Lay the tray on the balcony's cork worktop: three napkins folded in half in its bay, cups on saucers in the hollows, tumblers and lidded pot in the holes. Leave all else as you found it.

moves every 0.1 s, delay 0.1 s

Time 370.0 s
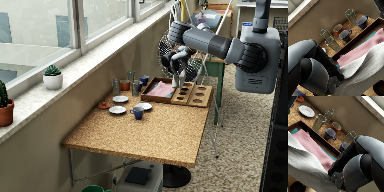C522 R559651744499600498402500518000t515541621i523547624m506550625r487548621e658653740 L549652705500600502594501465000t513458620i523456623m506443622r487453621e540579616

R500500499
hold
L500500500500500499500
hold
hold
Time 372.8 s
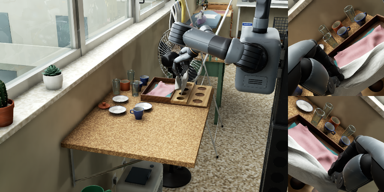C522 R562653746500600497402500521000t515541621i523547624m506550625r487548621e662653737 L552655706501600503595500468000t513458620i523456623m506443622r487453621e541580618

R487487504 L487487505
R485488505 L486488505
R485491505 L485491505
R484495505 L484494505
R483497504 L484497504
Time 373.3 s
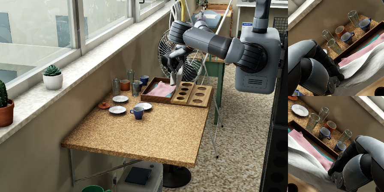C522 R554648749500600497402501521000t515541621i523547624m506550625r487548621e652651743 L544649709501600502595500468000t513458620i523456623m506443622r487453621e541578617

R483498504 L482498504
R482498505 L482499505
R481498506 L481499505
R481498506 L481499506
R481499505 L481498506
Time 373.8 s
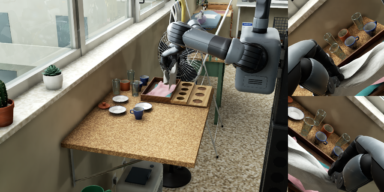C522 R544647751500600497402501521000t515541621i523547624m506550625r487548621e643648747 L534649711501600502595500468000t513458620i523456623m506443622r487453621e540580616

R481499505 L481499505
R481499505 L480499505
R480499505 L480499505
R480499505 L481499505
R481499505 L481499505
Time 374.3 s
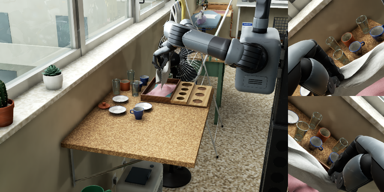C522 R535647754500600497402501521000t515541621i523547624m506550625r487548621e636646748 L524648714501600502595500468000t513458620i523456623m506443622r487453621e540581617

R482500505 L481500505
R481501505501500501500 L481501506
R480502506 L481502506
R480504506 L480504505
R480505505 L480506505
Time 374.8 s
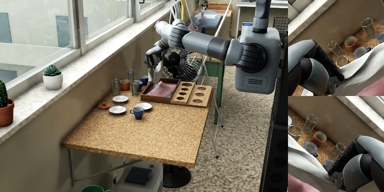C522 R523648757500600497402500521000t515541621i523547624m506550625r487548621e625643749 L512649717501600502595499468000t513458620i523456623m506443622r487453621e541585620

R482507505 L481507505
R485508504 L484507504
R489510503 L489510504
R491514502 L491514502
R494517502 L494517502
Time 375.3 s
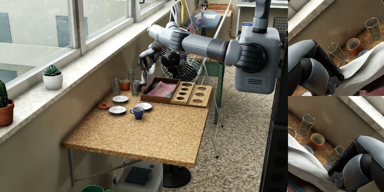C522 R515653759499600497402500521000t515541621i523547624m506550625r487548621e620643748 L504655719501600502595499468000t513458620i523456623m506443622r487453621e542590623

R499517500500500501500 L499517500501500501500
R505516498500500502500 L505516498501500502500
R512513496501500504500 L512514496501500503500
R517512495501500504500 L517512495501499504500
R519511495501500504500 L518510495501499504500
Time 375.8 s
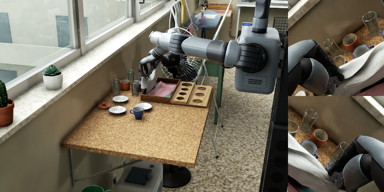C522 R518662758495600498402496521000t515541621i523547624m506550626r487548621e628648746 L508663718497600504595504469000t513458620i523456623m506443622r487453621e541592622

R517511495501500504500 L517510495501500504500
R516512495501500503500 L516511495501500503500
R516511495500501503500 L516511495501500503500
R516510495500500503500 L516511495501500503500
R517510495501500503500 L517510495501500503500
